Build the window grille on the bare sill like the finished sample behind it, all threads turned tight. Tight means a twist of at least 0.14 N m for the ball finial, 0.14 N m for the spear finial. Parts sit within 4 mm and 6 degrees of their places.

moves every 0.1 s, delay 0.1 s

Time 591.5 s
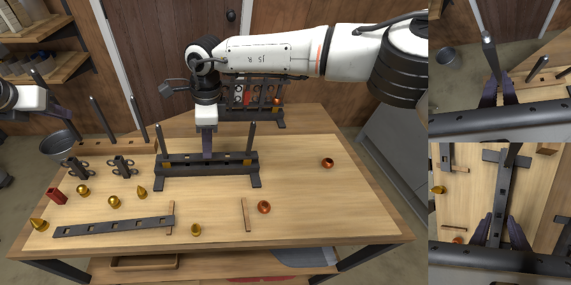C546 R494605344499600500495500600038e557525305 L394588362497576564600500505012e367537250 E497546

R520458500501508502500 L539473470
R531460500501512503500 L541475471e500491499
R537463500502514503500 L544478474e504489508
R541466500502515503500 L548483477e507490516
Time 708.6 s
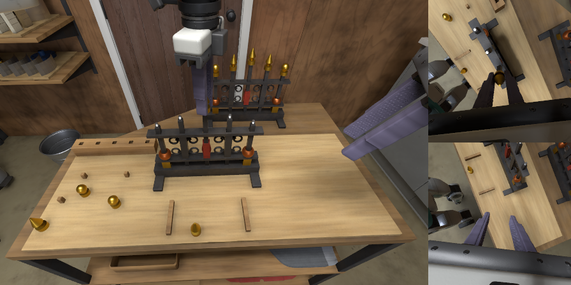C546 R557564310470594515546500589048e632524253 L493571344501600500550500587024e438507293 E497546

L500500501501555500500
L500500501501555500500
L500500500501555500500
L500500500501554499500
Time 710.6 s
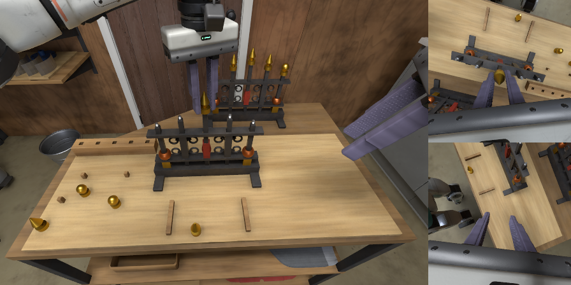C546 R557564310470594515546500589048e632523253 L493571345501600499409500458025e437517296 E497546

L500500500500501500490
hold
hold
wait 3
R486510497500497498505e496492507 L500500499500501500513
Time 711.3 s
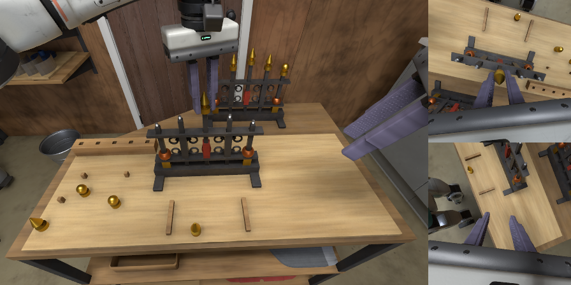C546 R557564310470594515546500589048e632523253 L493571345501600499409500459025e437517297 E497546

R471520495499494496500
R462527493499492494500 L500500500
R458530492499492494500
R456531492499491495500
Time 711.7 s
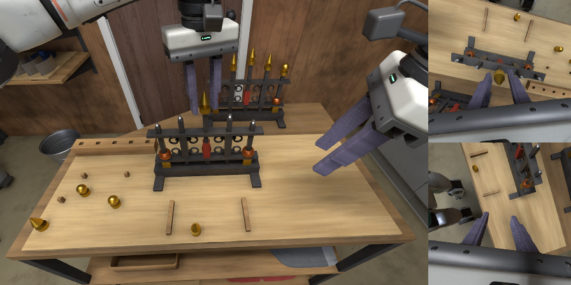C546 R545573308475596512537498593053e628519261 L493571345501600499409500459038e437517297 E497546

R456531492499491495500e466485542 L500498500
R456532492499491494500e459486543 L500485500
R456531492499490494500e453490543 L500470500
R456531492499490495500e448497541 L499460499
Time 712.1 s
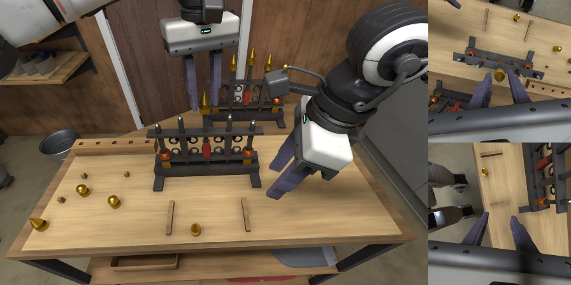C546 R526587304483598507524497597053e612512279 L493566345501600499409500460038e438516296 E497546

R456531492499491495500e445500537 L496460498500497500514
R456531492499491495500e442504533 L485473493500489498500
R456530493499491495500e440509528 L473490487499481497500
R455531493499491494500e439512523 L464510483499476496500e443503495
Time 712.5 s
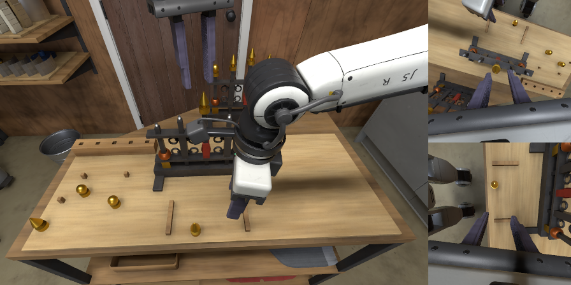C546 R506600300491600503510498599053e588512296 L489553343502600500414502450039e437509294 E497546

R457530493499491495500e441516517 L463526481498474495500
R464525494499492496500e451514510 L463532481498473495500
R474518496499494497500 L463532481498473495500
R486510498 L463532481498473495500
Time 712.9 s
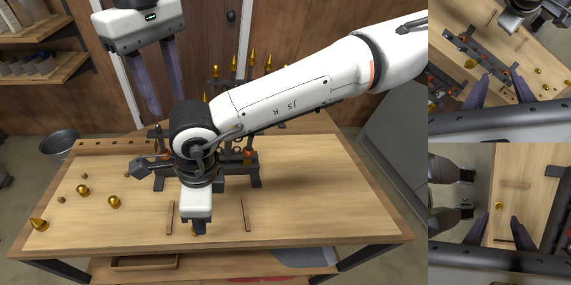C546 R490612297499600500497500600053e563518303 L473563335509600500440506420052e412513290 E497546

L463532481497473495500
L464531481497473495500
L463531481498473496500
L462531482498474496500
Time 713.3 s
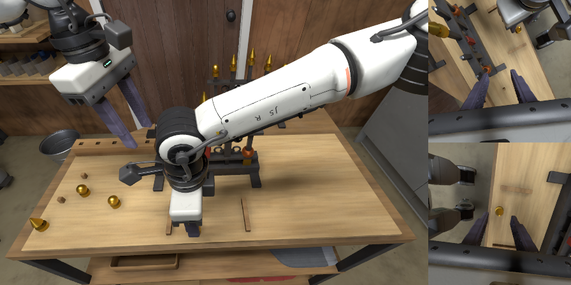C546 R488614297500600500496500600053e558519304 L455579325517598504482507402052e385523276 E497546

L462532482498474496500
L463532482498473495500e468515459
L463531482498473495500
L462531483498474496500
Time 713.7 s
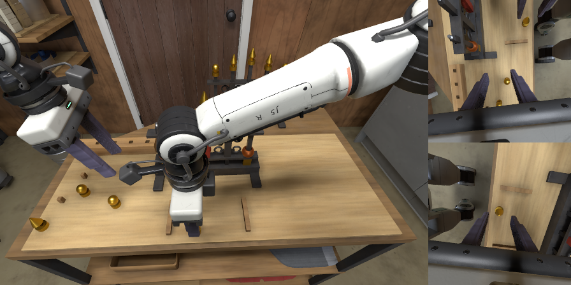C546 R488614297499600500496500600053e558519304 L440591318521597509518505402052e374529263 E497546

L464531484498475496500
L473532488499480497500
L484532493499486498500
R500500500 L495529498499493499500
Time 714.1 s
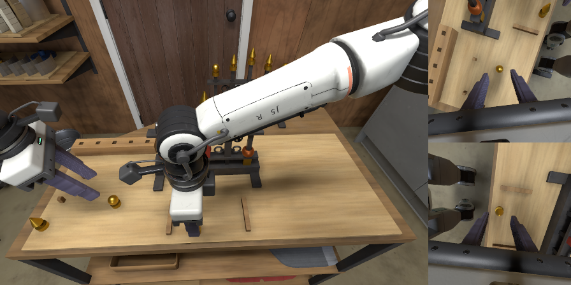C546 R488613297500600500496500600053e558519304 L427605312523596514550501413052e365535245 E497546

L502525502500498500500
L503515503
hold
hold
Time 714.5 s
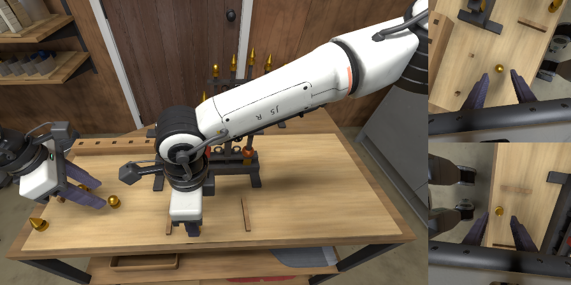C546 R488613297500600500496500600053e558519304 L427613313523596515553500415052e365538245 E497546

hold
R500514500
R500528500500499499500
R500532499 L500500500
R499528500
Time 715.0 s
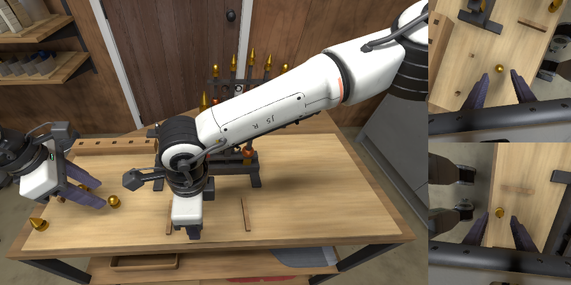C546 R488619297500600500495500600053e556523305 L427613313523596515553500415052e365538245 E497546

R499522500
R500515500
R501508500
hold
